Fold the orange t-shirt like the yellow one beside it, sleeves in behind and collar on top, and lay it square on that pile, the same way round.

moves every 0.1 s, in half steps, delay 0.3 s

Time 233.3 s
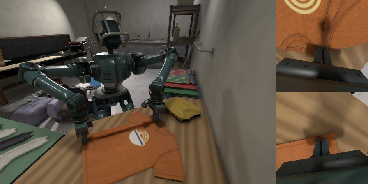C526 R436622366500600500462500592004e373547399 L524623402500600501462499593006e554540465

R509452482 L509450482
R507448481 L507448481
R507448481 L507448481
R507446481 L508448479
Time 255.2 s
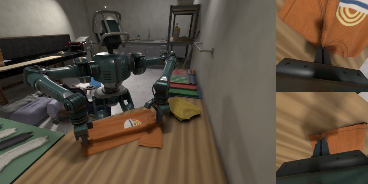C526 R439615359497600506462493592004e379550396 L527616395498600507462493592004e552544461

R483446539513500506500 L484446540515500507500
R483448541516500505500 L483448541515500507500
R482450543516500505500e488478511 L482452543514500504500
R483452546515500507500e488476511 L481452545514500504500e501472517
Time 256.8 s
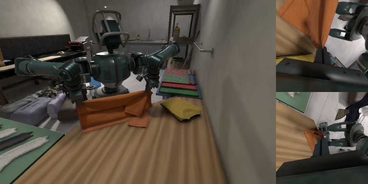C526 R425587395484591539465458584004e366541404 L512588431484590540466457584004e558531475

hold
hold
hold
hold
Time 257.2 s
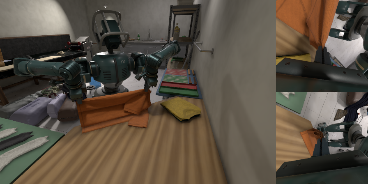C526 R423587398483590539466457584004e364542405 L511588433484590540466457584004e559531476

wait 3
R498498506e497494505 L498500506
R497498512e490494508 L495500511
R495500516 L495502516
R492504516 L494504517
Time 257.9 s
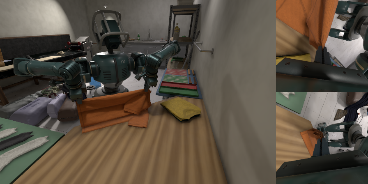C526 R423587398483590539466457584004e364542405 L511588434484590540466457584004e559531476

R494508513 L494508513
R496512507 L496512507
R499516502500502500500 L499516502
R500520496 L503520495
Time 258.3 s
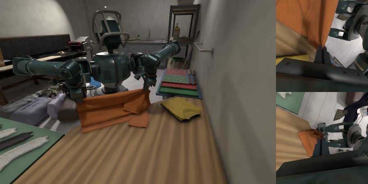C526 R422588401483591539466458584004e362542406 L510589437484590540466457584004e560531478

R505522489 L505520489
R507522481 L507522481
R510522476 L510522476
R510524473 L513524472
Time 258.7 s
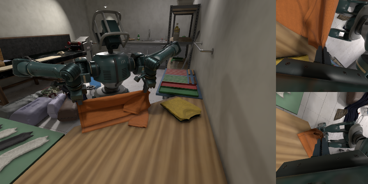C526 R422592400484591539466458584004e362543406 L510593436484590540466457584004e560533477

R512524470 L514524471
R513526468 L513526468
R514528466 L514528466e488512478
R514530466 L514528466
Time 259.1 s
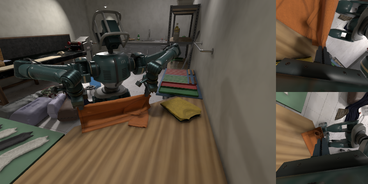C526 R425596395484590539466457584004e366545403 L512597431484590540466457584004e559536473

R515528465e526502488 L514528466
R515528465 L515528465
R515528465 L516528463
R513528468 L514526466
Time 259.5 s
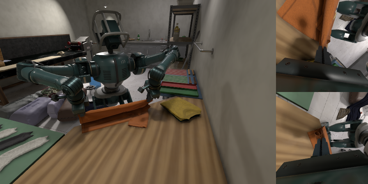C526 R428602388484590540466457584004e371546400 L515603424484590540466457584004e557539468

R508518479 L508518479
hold
hold
hold
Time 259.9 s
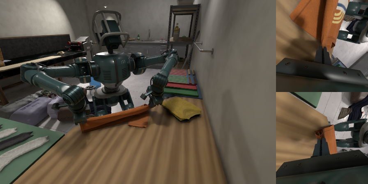C526 R430607381484590540466457584004e376548398 L518609417484590540466457584004e554544464

hold
hold
hold
hold
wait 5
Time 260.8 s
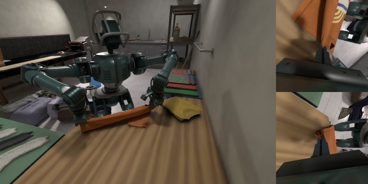C526 R430607381484591539466458584004e376548398 L518609417484590540466457584004e554543464

hold
R507512485498498499500 L507510485497498498500
R512524470497498498500 L512522470
R515530465 L513528464498500499500
R514528466498500499500 L514526466498500499500
R513524468497500498500 L515524469496500500500
R512522470 L514524471496500500500
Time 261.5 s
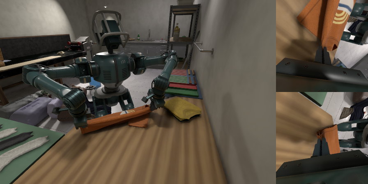C526 R432611376484591538465459584004e380550396 L520612412484591538465459584004e552546461

R514522471496500500500 L512522470497500498500
R513520472494498498500 L512520470495500497500
R512518474 L513516472495500497500
R509516475495500497500 L510514476494500498500
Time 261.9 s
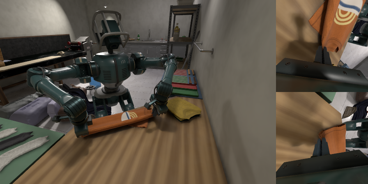C526 R435616370485592536465461585004e385553395 L523617406485592536465461585004e549550457

R508512479 L508512479
R505508484495500497500 L506508483497500498500
R504504490 L503502492497500498500
L501500498
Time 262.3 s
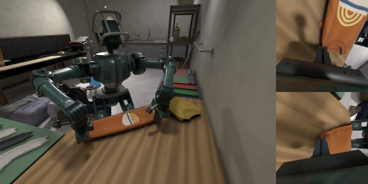C526 R437619365487593533464464586004e388555394 L525620401486594532464465586004e547553455

hold
hold
hold
R502504494501502503500 L502504494
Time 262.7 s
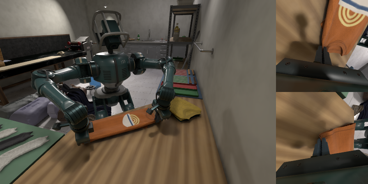C526 R438620364488594531463466587004e389555394 L525621399487594531464466587004e547553455

R504508490 L505510489502502501500
R505510489 L506512487
R505508489 L505508489
R503506492 L503504492
R502504494500500500511 L502504494500500500511
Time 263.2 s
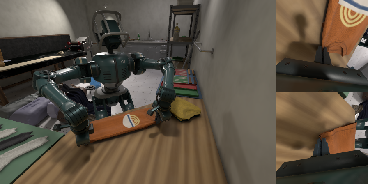C526 R438621362487594532465465587004e391556393 L526622398487594532465465587004e545555453

R502500494 L500502496
R503498495500500500514 L503498495500500500516
R503496495 L503496495
R503496495498500499503 L502494494498500499503
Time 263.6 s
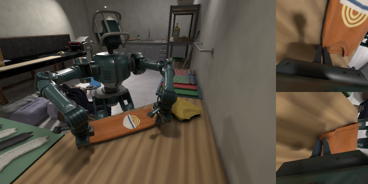C526 R438622360487594532465465587015e393557393 L526623396487594532464465587015e543557452

R502494494 L502494494
R500492496496500500500 L503492495497500498500
R502486497492500497500 L502488497493500496500
R502480497489500495508e479476508 L502480497487500494508
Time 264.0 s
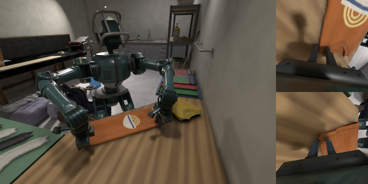C526 R439621359487594531465466587025e393556393 L527622395487594531464466587025e542556451

R500472496485500493500 L502470497484500495500
R500464496483500494506 L501464498483500494506e520454524
R499458502479500492500 L499458502479500492500
R497454508476500490507 L496454507476500490507
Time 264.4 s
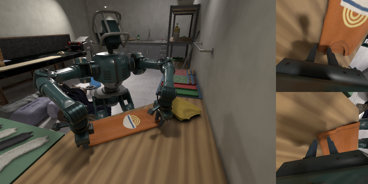C526 R439617358490597524464474589033e390552394 L527618394490597524463474589033e545552454

R495454511471500489500 L494456513473500490500
R494460513473500490500 L493462515476500490500
R496476510485500493500 L496478510484500492500
R498492503 L498492503
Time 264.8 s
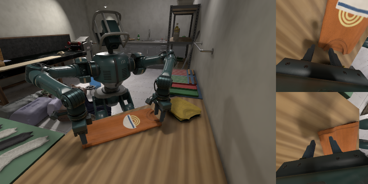C526 R439608360497600507462492592046e380547397 L527609395497600507462492592046e551541462

R500502500500500500500
hold
hold
R504500500500506500503 L491500506499494502503
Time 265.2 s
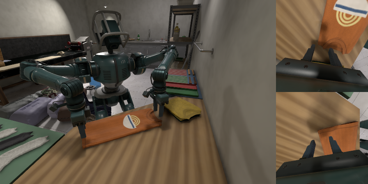C526 R439605361500600500462500593046e375545399 L526606397501600500462500593046e553537466

R512500500500514500506 L483500513499486502506
R515500502500520500500 L477500518500480500500
R518502502500522500503 L476500520502478501503
R519502503500524500500 L471500520502476501500
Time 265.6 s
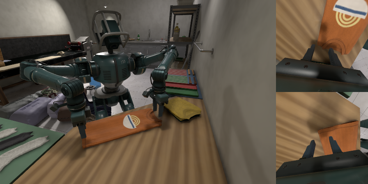C526 R440605361500600500467500594053e376545399 L524606398500600500458500591052e553536467

R521502504500526500503 L468500520500474500503
R523502505500526500500 L466502521500474500500
R525502506500528500503 L465502523500472500503
R526502507500530500500e520490498 L463504522500470500500
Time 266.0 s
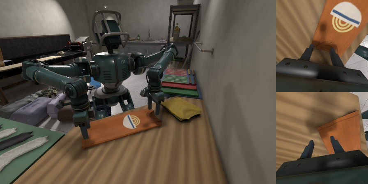C526 R443605362500600500483500599059e379544398 L519606402500600500443500582058e553534467

R528504508500532500500e523490498 L460504522500468500500
R530504509500534500500e523492498 L458504521500466500500
R530504509500534500500 L458504518499466502500
R531506510500534500500 L456506517499466502500e475480494
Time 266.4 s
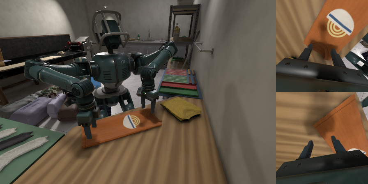C526 R449606363499600500505500600062e384543397 L511607407500600500427500568061e550531467

R535506512500534500500 L455506514499464502500
R534508514498534499500 L455506512500464500500
R534508514498536499500 L455506512502464501500
R535508515500536500500 L453508511500464500500
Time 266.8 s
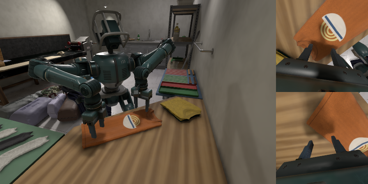C526 R455607365499600500530500595062e389542396 L502608411500600500412500547061e546527466

R535508515500536500500 L454508509500464500500
R536510518501534498500 L454510506499466502500
R536510518501534498500 L455508505499466502500
R536510518500534500500 L456510503500466500500
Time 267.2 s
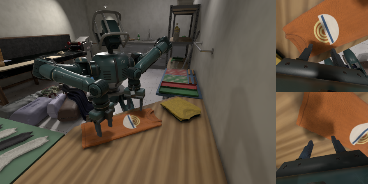C526 R463609368499600500553500585062e395542396 L492610413500600500403500523061e539524464

R535510520500534500500 L457510501500466500500
R533510519498530499500e531492503 L461510499499470502500
R533510519498530499500 L462510497499470502500
R533510519500528500500 L464510496500472500500
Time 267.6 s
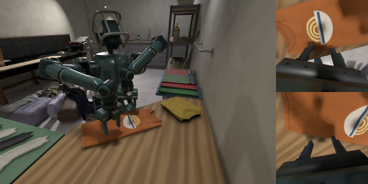C526 R470611372500600501572500569062e402542396 L483612414500600500400500498061e531523460

R532510517500526500500 L464510496500474500500
R529510518500524500500 L467510496500476500500
R525508516500522500500 L470508495500478500500e465498492
R522508514500520500500 L473508495499480502500e469498492
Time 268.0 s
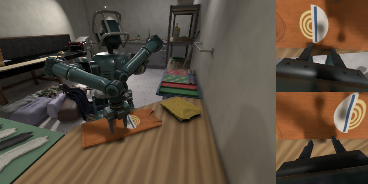C526 R477613376500600500585500553062e408541397 L475614413500600500402500478061e524522458

R520508513500518500500 L477506495499484502500
L488504497500490500500
R505502503
hold
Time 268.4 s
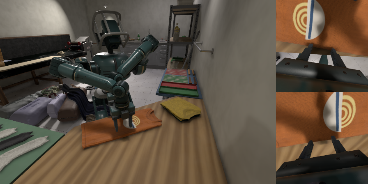C526 R482615379500600500592500539062e413541397 L469615412499600500407499464061e518522456

L500500500
R500502500
R500506500 L500506500
R500514500 L500514500
R501518498 L501520498
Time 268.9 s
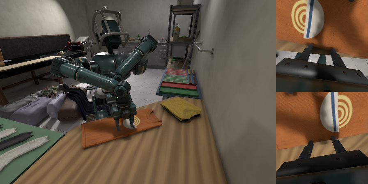C526 R482615379500600500592500538062e413541397 L469616412500600500407500462061e517522456

R501522498 L501522498
R501522498499500497500 L501524498
R501524498 L501524498
R499520497 L501520498
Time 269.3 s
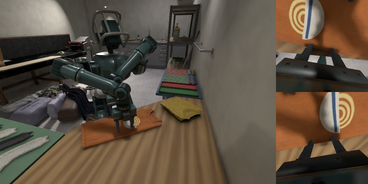C526 R482618379500600500592500538062e414543397 L469619412500600500407500462061e517524454

R501516498 L501516498
L502510501
hold
R500500500 L500500500
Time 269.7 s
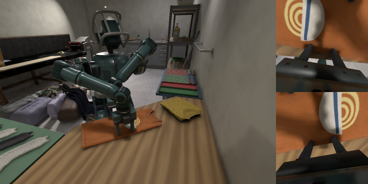C526 R482623379501600500592499538062e414545396 L469623411500600500407500462061e516526453

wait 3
R500502500 L500502500
R500506500 L500506500
R500510500 L500508500
R500510500 L500508500
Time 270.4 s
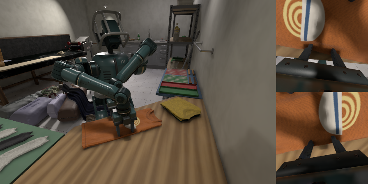C526 R483623379501600500592499538062e414545396 L469624411500600500407500462061e516526453

R500510500 L500508500
L500508500
hold
R500508500500500500493 L500508500500500500493
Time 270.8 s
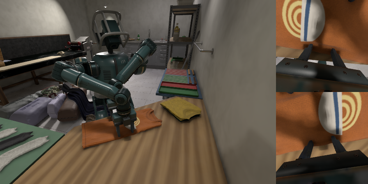C526 R483624379501600500592499538062e414546396 L469625411500600500407500462061e516527452

hold
R499510497
hold
R498508499502500501493 L502508501502500501493
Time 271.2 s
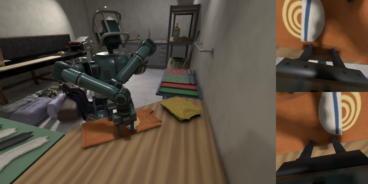C526 R483624379501600500592499538055e414546396 L469625411500600499407500462055e516527452

hold
R500510500500500500493 L502508501500500500493
L500508500501500498500
R500510500500500500493 L500508500501500498493
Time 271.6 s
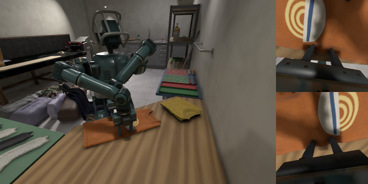C526 R483624379501600500592499538049e414546396 L469625411499600500407499462049e516527452

hold
R500508500502500501493 L502506501502500501492
L502508501
R498510499502500501492 L500508500500500500493
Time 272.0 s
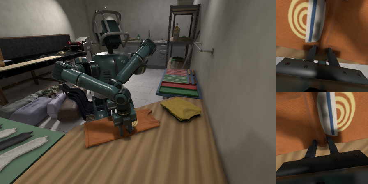C526 R483624379501600499592499538036e414546396 L469625411500600499407500462036e516527452

R498510499500500500500
R498510499500500500493 L502508501500500500493
hold
R498510499502500501492 L502508501502500501492
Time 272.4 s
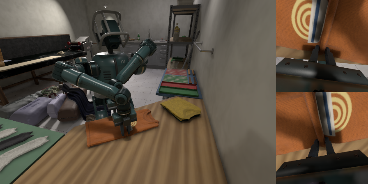C526 R483624379501600500593499538022e414546396 L469625411500600499408500462022e516527452

hold
R500510500500500500495 L499508502503500499495
R499510502500500500495 L499508502501500498495
hold
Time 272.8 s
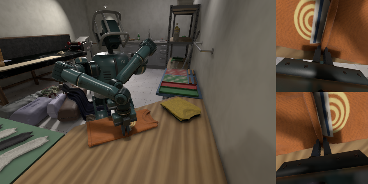C526 R483624379501600500593499538010e414546396 L469625411499600500408499462010e516527452

R500510500
hold
hold
hold
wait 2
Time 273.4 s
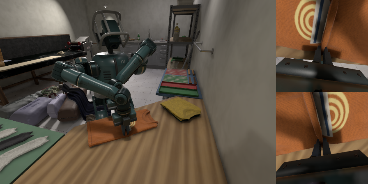C526 R483624379501600500593499538008e414546396 L469625411500600499408500462008e516527452

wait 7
R500508500501500503500 L499508502502502501500
R498506499 L499504502
R500500500 L499500502
R500494500 L499494502502500501500
R500484500 L499484502
R500476500 L499474502
R500466500 L501464503
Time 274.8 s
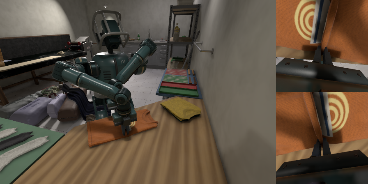C526 R483623379500600500593500538008e414545396 L469625411500600500407500463008e516527453

R500458500 L500458500
R501452498 L500454500
R501450498 L500450500
R501446498 L500446500
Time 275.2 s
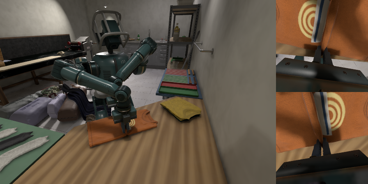C526 R482618379500600500593500538008e413542397 L469619412500600500407500463008e517524455

R500444500502500501500 L500444500
R500442500 L499444502
R500444500 L500444500
R500444500 L500444500
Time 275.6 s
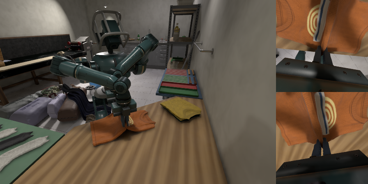C526 R483607379500600500593500538008e413538398 L469608411500600500407500463008e519519458

R501444498 L500442500
R502444501 L500444500
R500444500 L500444500
R500442500 L500444500
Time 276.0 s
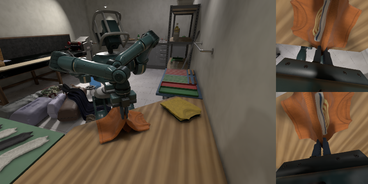C526 R483595378500600500593500538008e412533400 L469596412500600500407500463008e520515462

R500444500 L500444500
R500444500 L499444502
R500446500e509476515 L502446501
R500448500 L500446500
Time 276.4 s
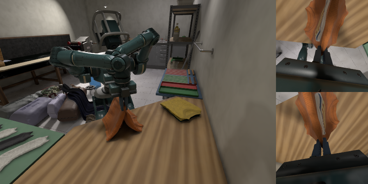C526 R483583378500600500593500538008e413529403 L469584411500600500407500463008e520512465

R501450498 L500450500
R502454501 L500454500
R500456500 L500458500
R500464500 L499464502e489490510
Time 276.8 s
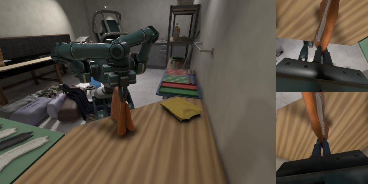C526 R483572379499600500593500538008e415525406 L469572411500600500407500463008e519510467

R501468498 L500468500
R500474500 L500474500
R500482500 L500482500
R500492500
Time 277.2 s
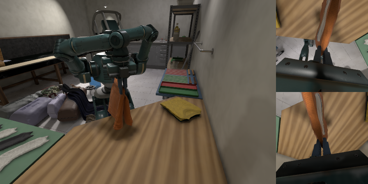C526 R483563378499600500593500538008e417523408 L469564411500600500407500463008e518508469

hold
L500500500
hold
hold
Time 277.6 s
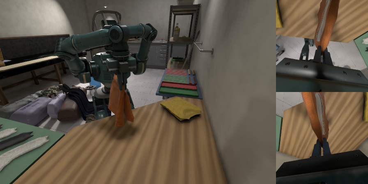C526 R483560378499600500593500538008e417522408 L469561411500600500407500463008e517507470

hold
hold
hold
hold
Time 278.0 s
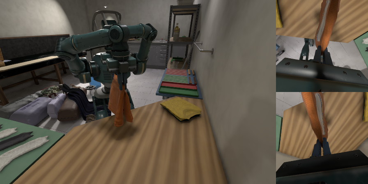C526 R483560378499600500593500538008e417522408 L469561411500600500407500463008e517507470

hold
hold
hold
hold
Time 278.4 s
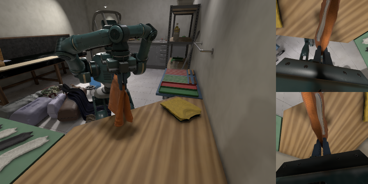C526 R483560378499600500593500538008e417522408 L469561411500600500407500463008e517507470

R502500497500502500500 L506500499
R503500495498506499500 L511498497500504500500
R505500492498510499500 L517498496500508500500
R505498492500510500500 L517500496500510500500
R506500490500512500500 L519500496500512500500
